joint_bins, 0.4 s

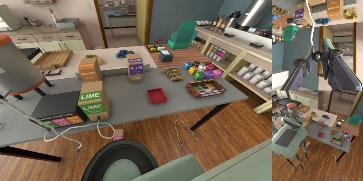R joints -113 96 22 78 -143 -110 21, 370 323 1323, 72 -52 -46, 57 82 -4, 15. Torso joints 618. Base. Camera 231 -26 1346, 64 -22 -74, -32 -95 0

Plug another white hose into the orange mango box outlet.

147 140 108 91 111 143 122 0 128 128 128 128
